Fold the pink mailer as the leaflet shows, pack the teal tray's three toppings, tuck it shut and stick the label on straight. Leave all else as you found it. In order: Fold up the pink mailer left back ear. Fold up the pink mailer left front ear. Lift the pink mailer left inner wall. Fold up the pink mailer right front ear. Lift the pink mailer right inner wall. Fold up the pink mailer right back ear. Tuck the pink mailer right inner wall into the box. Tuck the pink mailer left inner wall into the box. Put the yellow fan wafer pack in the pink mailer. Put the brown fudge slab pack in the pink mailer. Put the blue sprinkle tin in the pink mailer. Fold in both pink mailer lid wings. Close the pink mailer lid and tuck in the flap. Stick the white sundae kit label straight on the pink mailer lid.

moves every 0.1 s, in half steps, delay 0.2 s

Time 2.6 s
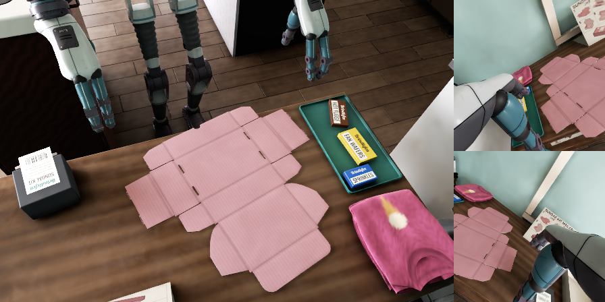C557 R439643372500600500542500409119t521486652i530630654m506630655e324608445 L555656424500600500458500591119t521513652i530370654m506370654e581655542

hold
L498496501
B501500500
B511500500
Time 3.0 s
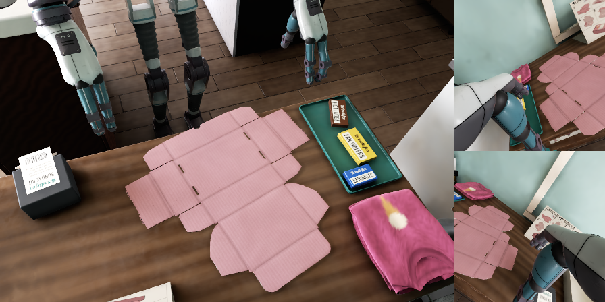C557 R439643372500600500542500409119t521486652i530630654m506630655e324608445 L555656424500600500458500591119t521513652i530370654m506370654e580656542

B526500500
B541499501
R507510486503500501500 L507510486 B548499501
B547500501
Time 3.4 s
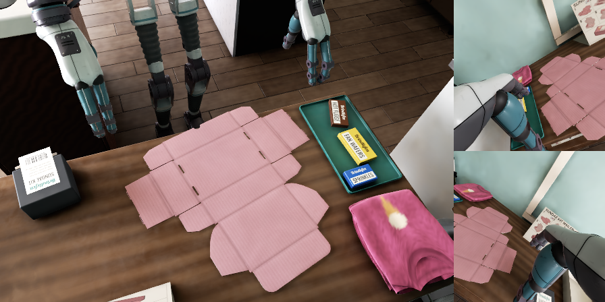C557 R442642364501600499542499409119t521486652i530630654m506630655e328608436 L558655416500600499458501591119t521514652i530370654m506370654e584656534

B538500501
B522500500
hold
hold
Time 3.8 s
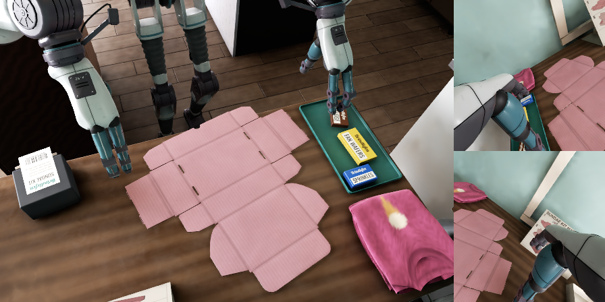C557 R451644346500600501542501409119t521486652i530630654m506630655e335608420 L567657399499600501458499591119t521514652i530370654m506370654e591656519

R495494509 L495494509499500498500
hold
hold
hold
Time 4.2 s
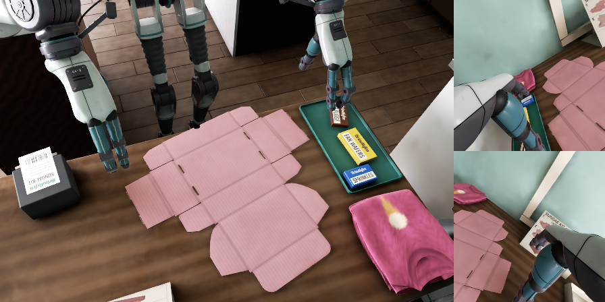C557 R449642349500600500542500409119t521486652i530630654m506630655e335608421 L565655402500600500458500591119t521514652i530370654m506370654e591656519

hold
hold
hold
L500500500
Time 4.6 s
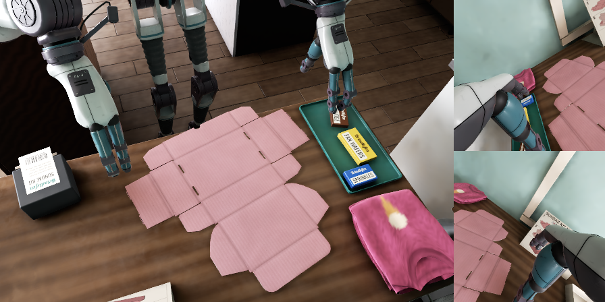C557 R450643348500600500542500409119t521486652i530630654m506630655e335608421 L566656401500600500458500591119t521514652i530370654m506370654e591656519

Lm500501500
Li497500500m500518500
Li494500500m500549485
Li493500499m502565457
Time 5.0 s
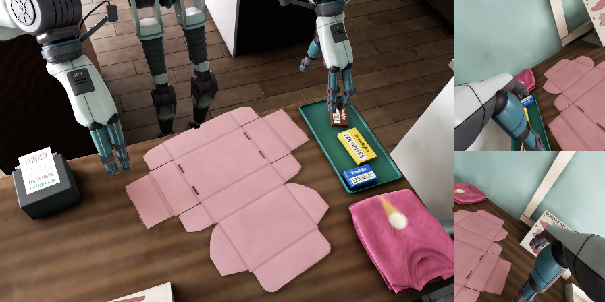C557 R450643348500600500542500409119t521486652i530630654m506630655e335608421 L566656400500600500458500591119t521514652i529370654m506376655e591656519

Li495500499m503550444
Lm503523459
hold
Lm500501494
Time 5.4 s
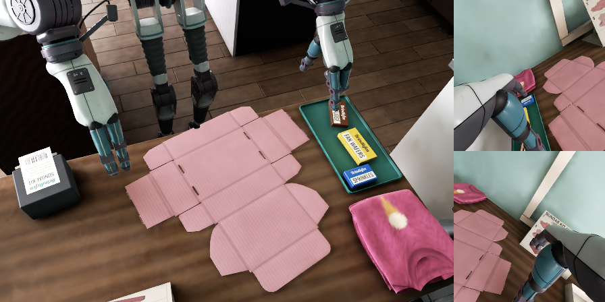C557 R450643348500600500542500409119t521486652i530630654m506630655e335608421 L566656401500600500458500591086t521514652i522371653m509444599e591656519

hold
hold
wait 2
Ri499500500m500495500
Ri496500500m500471496
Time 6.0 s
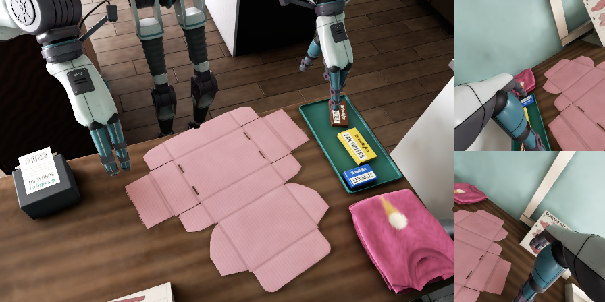C557 R450643348500600500542500409119t521486652i530630654m506630655e335608421 L566656401500600500458500591085t521514652i522371653m509445593e591656519

Ri494500499m501438475
Ri493500499m502439452
Rm502463450
Rm502486471
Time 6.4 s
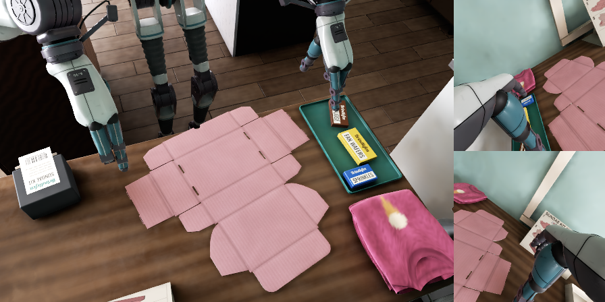C557 R450643348500600500542500409092t521486652i524629653m507568627e335608421 L566656401500600500458500591085t521514652i522371653m509445593e591656519

Rm501496490
Rm500498493
hold
hold
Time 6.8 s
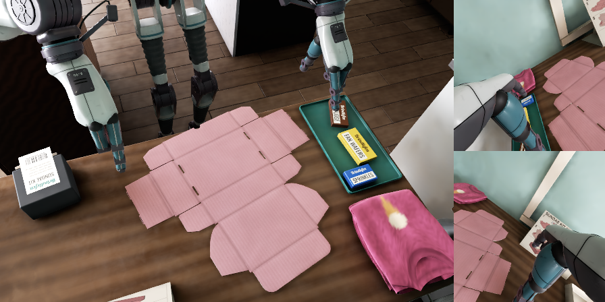C557 R450643348500600500542500409086t521486652i521630653m508555596e335608421 L566656401500600500458500591085t521514652i522371653m509445593e591656519

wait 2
R502502504502500499500
R503504507506502498500
R503508512508502494500
R504510516510502494500
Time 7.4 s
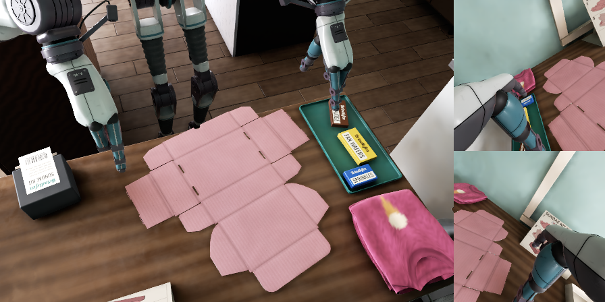C557 R450643349501600501542501409085t521486652i521630653m508554593e335608421 L566656401500600500458500591085t521514652i522371653m509445593e591656519

R507512521512504493500
R511514526516504491500
R514514529519506488500
R519514531522506486500e498498501
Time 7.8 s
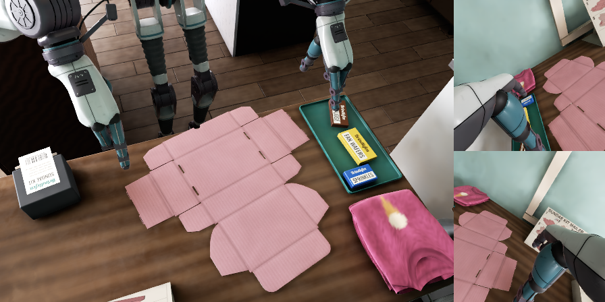C557 R451645353506599509540506409085t521486652i521630653m508554593e334609422 L566656401500600500458500591085t521514652i522371653m509445593e591656519

R526512537525506483500
R534510540526506480500
R542510543529506477500e504508500
R551506544532508474500e506506498
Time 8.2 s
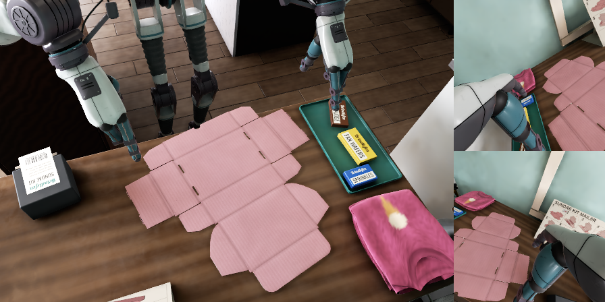C557 R457648361517595525537518409085t521486652i521629653m508554593e334610422 L566656401500600500458500591085t521514652i522371653m509445593e591656519

R560500544535508470500e509508496
R568496548539510469500e510512494
R571486546540512466500e512512493
R573480545544514464500e513514495
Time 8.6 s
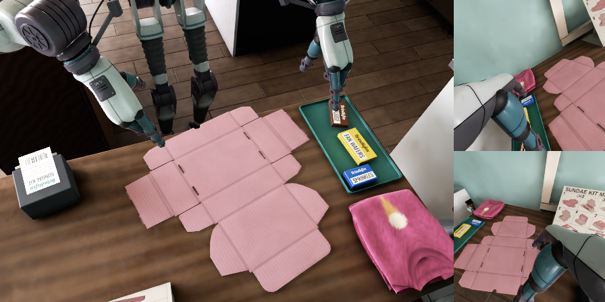C557 R469648372537581546537532413085t521486652i521629653m508554593e336611421 L566656401500600500458500591085t521514652i522371653m509445593e591656519

R573470539547516463500e515512494
R571466535552518463500e517512493
R569464530557520465500e517516493
R566456522560522466500e517516493
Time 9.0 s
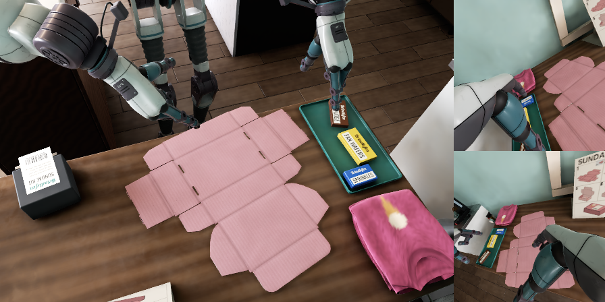C557 R486642382559551563539550423085t521486652i521629653m508554593e340614420 L566656401500600500458500591085t521514652i522371653m509445593e591656519

R562454513562522468500e517516493
R557454502567524468500e519516494
R554454490569528469500e519516494
R550460479573528472500e519516494
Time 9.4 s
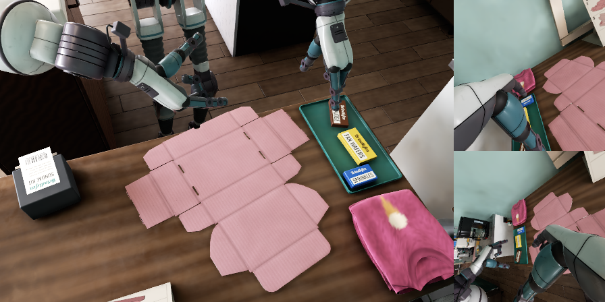C557 R500631386576505564542571444085t521486652i521629653m508554593e344617418 L566656401500600500458500591085t521514652i522371653m509445593e591656519

R543470469576528475500e521518493
R538476456580530478500e521518493
R535490449581530481500e523518493
R530504442582530483500e523518493
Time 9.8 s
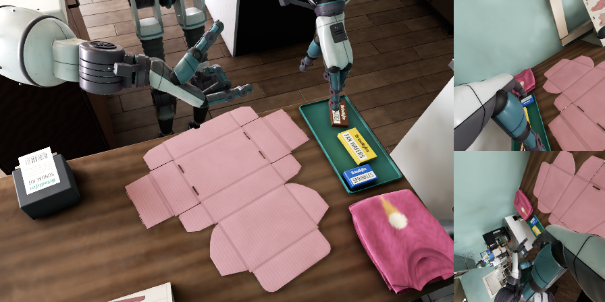C557 R511620380584460538550584478085t521486652i521629653m508554593e348621416 L566656401500600500458500591085t521514652i522371653m509445593e591656519

R526516437584530484500e523514493
R523534436585530486500e525514492
R519550436587530490500e525514492
R517568441588530492500e525516492
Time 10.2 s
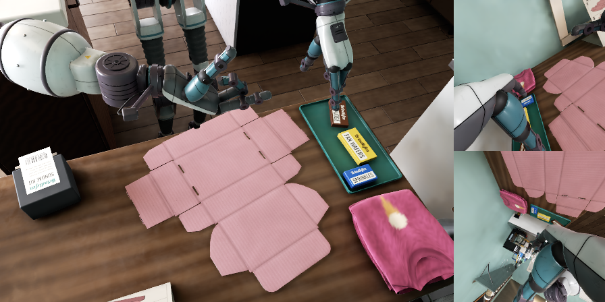C557 R517621365581442488559578518085t521486652i521629653m508554593e354624414 L566656401500600500458500591085t521514652i522371653m509445593e591656519

R517576447586530494500e528516490
R522582454585530497500
R528578464584530498500
R535578475580530499500e550514484
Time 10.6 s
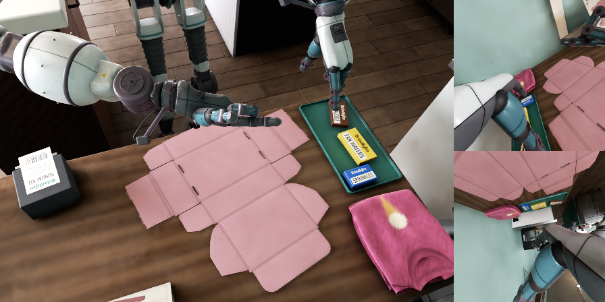C557 R521637350569462439571553548085t521486652i521629653m508554593e360628412 L566656401500600500458500591085t521514652i522371653m509445593e591656519

R535572485574530502500e551514483
R529568492570526508500e549506482
R517562495563524511500
R504550494556522514500e532486478
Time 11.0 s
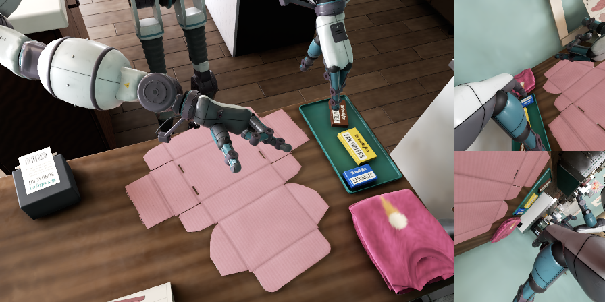C557 R527655344553505415582522553085t521486652i521629653m508554593e371631409 L566656401500600500458500591085t521514652i522371653m509445593e591656519

R494548496550518516500e526480478
R488542503548516517500e521478478
R489534511546512518500e520478481
R488532518544510518500
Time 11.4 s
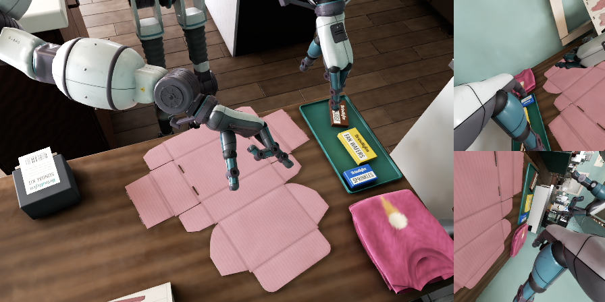C557 R527668344538544418588511546085t521486652i521629653m508554593e376628405 L566656401500600500458500591085t521514652i522371653m509445593e591656519

R488524522544508516500
R488522529542506517500
R489516535540504518500
R489508537539504516500
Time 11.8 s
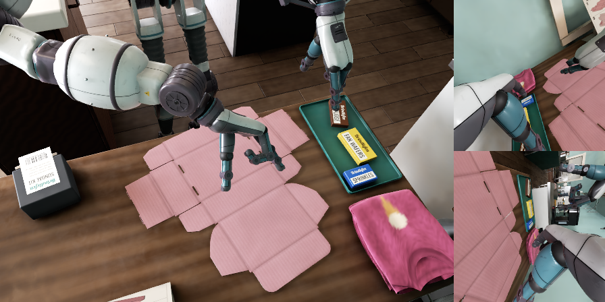C557 R523676349525572435590508543085t521486652i521629653m508554593e380624401 L566656401500600500458500591085t521514652i522371653m509445593e591656519

R490502539537502515500
R491498541534500514500
R491494541533498512500
R490492539531498511500e512482488
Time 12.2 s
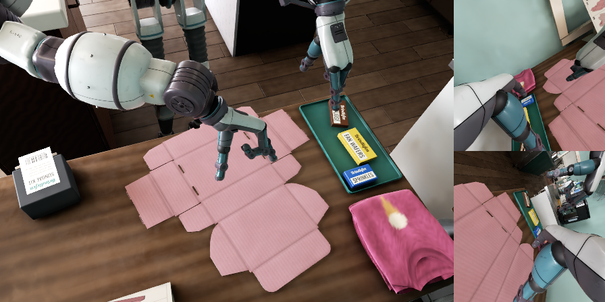C557 R521678358514589457590506543085t521486652i521629653m508554593e383621399 L566656401500600500458500591085t521514652i522371653m509445593e591656519

R491488536528496510500e512480488
R492486534526496511500e513484490
R493486531524496510500e511488491
R494486528520496507500e510490492
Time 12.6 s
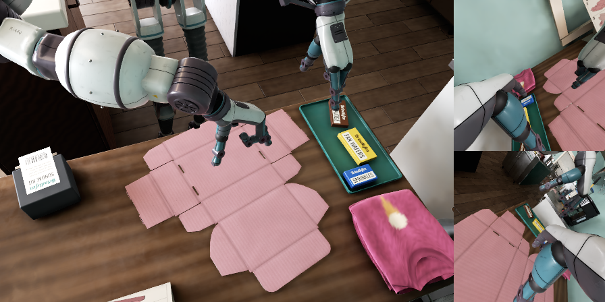C557 R518676368508597477588504547085t521486652i521629653m508554593e386617397 L566656401500600500458500591085t521514652i522371653m509445593e591655519

R496486526518496506500e508492494
R494484522518498506500e508490494
R495486519515498505500
R496492517510498504500
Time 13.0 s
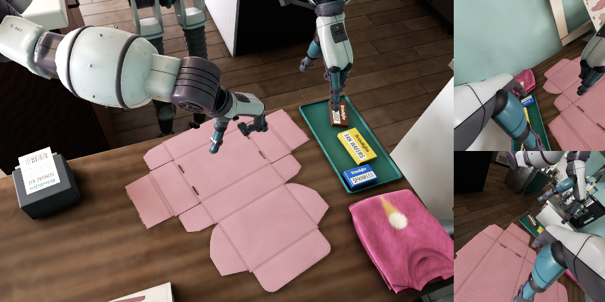C557 R517673374503600491587502549085t521486652i521629653m508554593e387615395 L566656401500600500458500591085t521514652i522371653m509445593e591656519

R498494512508498503500
R499494507505498502500
R499496503
R498498501503500501500
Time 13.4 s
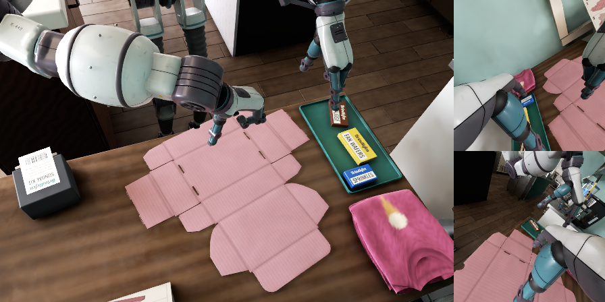C557 R516671378500600499586500551085t521486652i521629653m508554593e388615395 L566656401500600500458500591085t521514652i522371653m509445593e591656519

R500500500
hold
hold
hold
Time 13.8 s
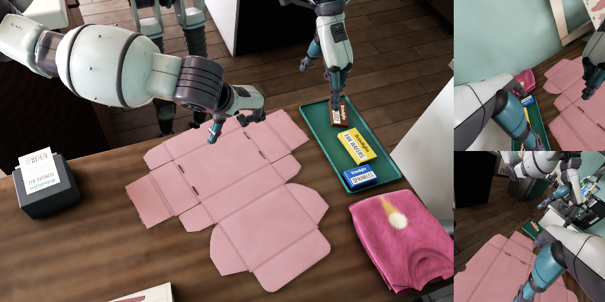C557 R516671378500600500586500551085t521486652i521629653m508554593e388615395 L566656401500600500458500591085t521514652i522371653m509445593e591656519

hold
R500506500t500503501i500490502 L497512488498514501500t500497501i500511502
R500514500t500507501i500486502 L494524474496530502500t500493501i500514502
R500518500t500509501i500486501 L496530469496536500500t500491501i500514501
R500516500t500510500i500489500 L496528469496536500500t500490500i500511500
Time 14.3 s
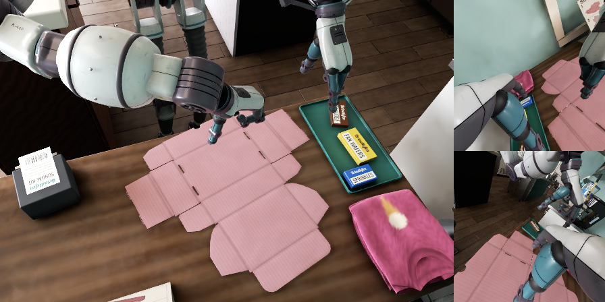C557 R515672378500600500586500551077t522490653i521620654m508554593e388616395 L565658398500600499468501595077t522510653i522381654m509445593e591656520

R500516500t500510500i500490500 L496528469496536502500t500490500i500510500
R500516500t500510500i500494500 L494528470494538502500t500490500i500510495
R500516500t500510500i500495500 L496528469494538502500t500490500i501511489
R500516500t500503500i500496500e500500500 L496528469494536502500t500490499i502510485
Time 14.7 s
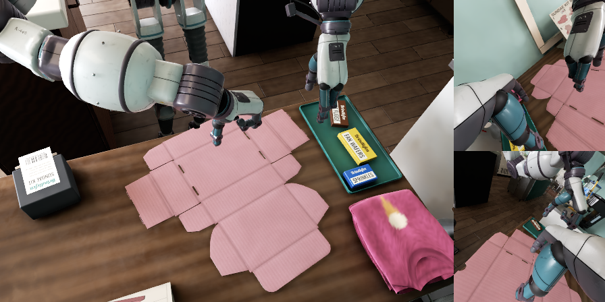C557 R516676378500600500586500551057t522503653i521607654m508554593e389617396 L564664391500600497495503600056t522497653i522396653m509445593e593654520

R500516500t500511501i501487500m500500497 L496528469494536502500t500490493i502508486
R499516498t500502500i500500501m501500500 L493528468494536502500t501489486i501503492
R500516500t500501500i500501500m500500501 L493528468494536502500t502490482i501503497
R500516500t500507499i500495499m500500499 L493530468494536500500t501494490
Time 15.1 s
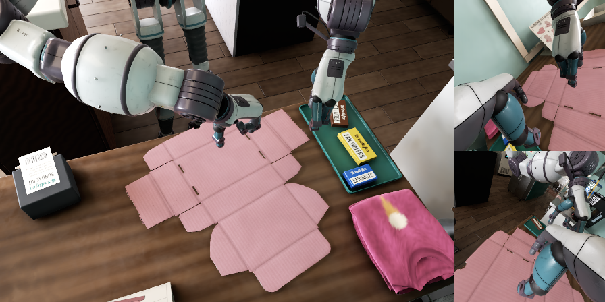C557 R516679378500600500586500551043t522512654i522598655m508554591e389618396 L562670385498600495521506598035t523483646i524408635m509445593e594652518

R500516500t500501500i500503500m500500501 L496532469496538500500t501496494
R500518500i500505500m500500501 L496538469496536502500t500497498i500501500
R500516500 L496552469496534502500t500499501i500503499m500500499
R500516500 L495570472496532502500t500501499i500501500m500501500
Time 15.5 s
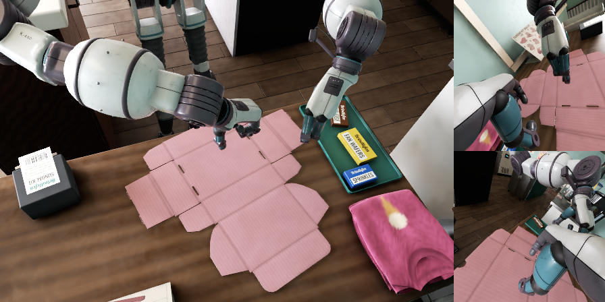C557 R516683378500600500586500551044t522513653i522602655m508554593e389619397 L561678378496600493547509588027t524475634i525410635m509445593e593651512

R500516500 L497588482498520501500t500501500
R500516500 L500592494498508501500t500497499i500503500m500500499
R500516500 L498562501t500500499i500499500m500499500
R500512500 L501520502t501498499i500499500
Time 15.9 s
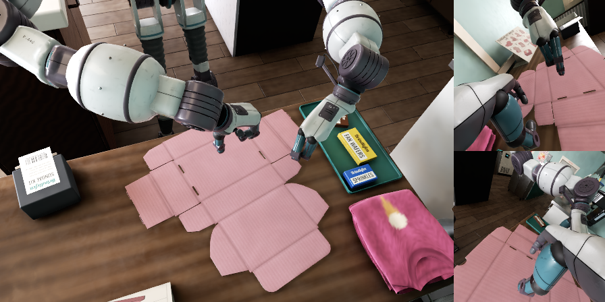C557 R515687378500600500586500551046t522512654i522604655m508554593e390621397 L560695374493599492560510579025t524475634i525412635m509446593e588654508

R500508500 Li500498500m500500501
Lt500499500
hold
hold
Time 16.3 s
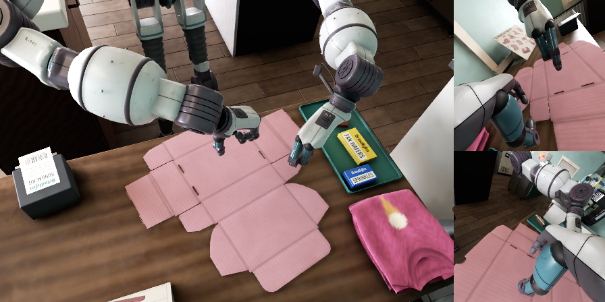C557 R515689378500600500586500551046t522512654i522604655m508554593e390622398 L560698374493599491560511579024t524473633i525411635m509445593e587655509

R501538502
R500574504e509526511 L500506500
R500580506 L496536500499500503500
R500556500 L494560496495500504500
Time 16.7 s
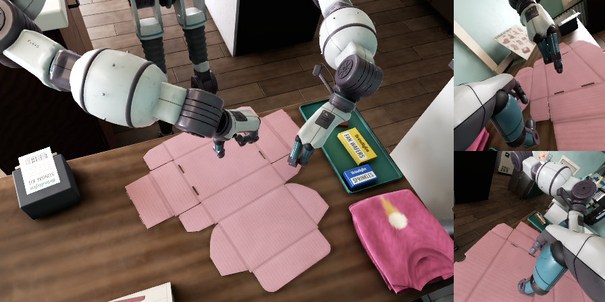C557 R516697379500600501586500551046t522512654i522604655m508554593e391625399 L560698374494599492560511579024t524473633i525411635m509445593e587655509

R500546500 L494560496
R500536500 L497538497
R498534501i499501500 L499518498497500499500
Rt498501500
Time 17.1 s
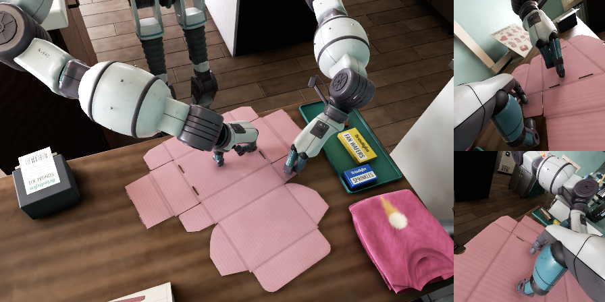C557 R516703379500600500586500551047t523511653i522603654m508554593e393628401 L559708374492599489560514579024t524473633i525411635m509446593e583658509

L501512497t501501501
R497534497t499502500 Lt502502502
Rt499503500i500503501
L494508492501500502500t503503503
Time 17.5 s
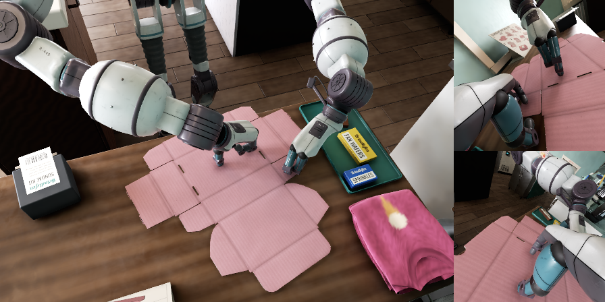C557 R516703379500600500586500551048t522510653i521602654m508554593e393629401 L559709374492599489560513579023t523472632i525411635m509445593e583658509

Rt499504500i500503501 L490504487502500499500
Ri500504501 L485502485504500498500t503503503
L485502485
Rt499504500 L492502486500500500500
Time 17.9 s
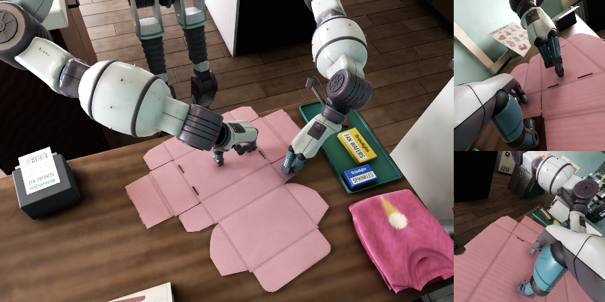C557 R516703379501600501586499551048t521510653i521603655m508554593e393629401 L557708373493599491561511579025t524473633i525411635m509446593e583658507

Rt499504500i500504500 L498502490
hold
hold
Ri500505500 L499504492
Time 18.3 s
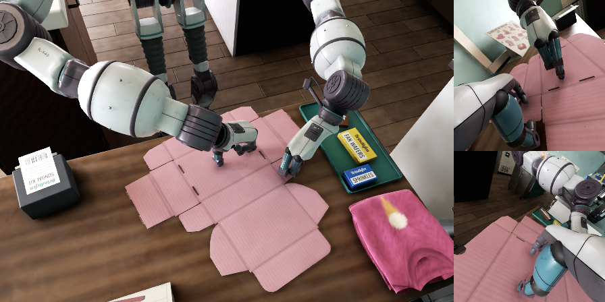C557 R516703379501600501586499551047t522511653i521603655m508554593e392629401 L556708372494599492561510579027t525475635i525411635m509445593e582658506

Rt498505501 L497504493t502499500
Lt501498499
hold
Lt501497499
Lt501497499
Ri500505500
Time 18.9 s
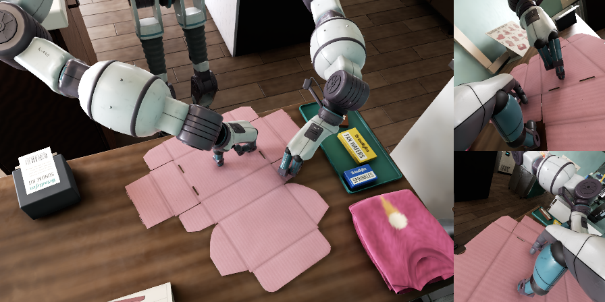C557 R516703379500600500586500551047t522512654i521604655m508554593e392629401 L556708372494599492561510579027t524476634i525411635m509446593e582658506

L497498493492498506500t501496498
Rt498504499 L497490493484498513500
Ri500505499 L497482493481500517500t501495497
L494474492479500517500t501494497
Rt497505500 L491468489479498517500
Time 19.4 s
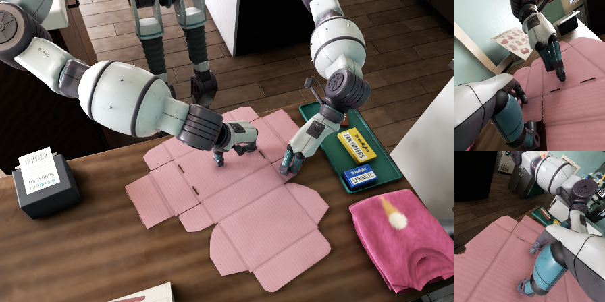C557 R516703379501600500586499551047t522511653i522604654m508554593e392629401 L556706372487598483560521577027t524476634i525411635m509446593e582660511

L486466488481498517500t501494498
L480464484484500513500
Ri500505501 L474470480490500508500
R498534501500498500500 L465476473498500501500
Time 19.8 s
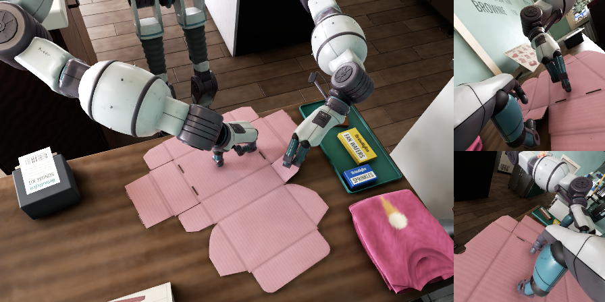C557 R516704379500600500586500550048t522511653i522604654m508554593e392629401 L554697371477593470557538573024t524473632i525411635m509445593e580663515

Rt496505500i499505501 L458484466503498497500
L452498462510498494500
L452510462513500490500t500501502
L449520461515500489500t499504504
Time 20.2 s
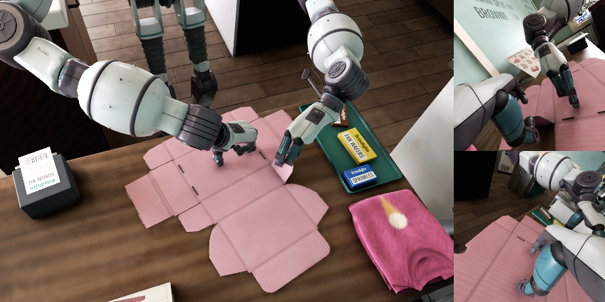C557 R515703379501600500586499551047t521512653i521605654m508554593e392629401 L546692366479594472557535574019t525467629i525411635m509445593e579662509

Ri501504501 L452528462515500489500t499507506
L449528461511500491500t499504503
L452536462508500492500t499503502
Rt498503500 L458552468
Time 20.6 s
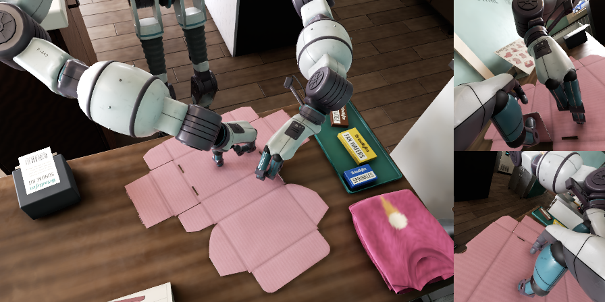C557 R515703379501600500586499551047t522512653i521605655m508554593e392629401 L535696359486597482559523577024t525473634i525411635m509446593e574660497

Rt499505500i500498500m500500498 L470556474
Rt500508500i501494499m500499496 L483542485t500500499
Rt500511500i501491500
R501534502t500510500i501492500m500500496 L501514497
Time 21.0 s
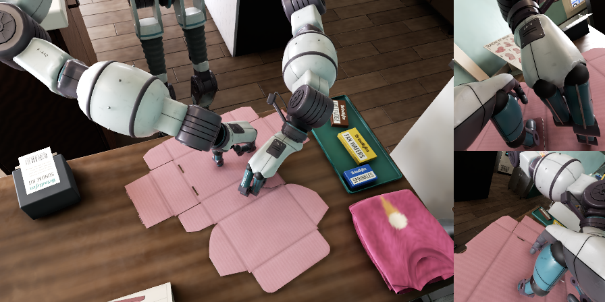C557 R516703379501600500586499551047t522512653i521604655m508554591e392629401 L528705354487598484560521578025t524474634i525411635m509446593e567661492

Rt500508500i501495500m500500496
Rt500505500i501498500m500500496
Rt499504500i500499500m500500496
Rt499503500i500500501m500501498
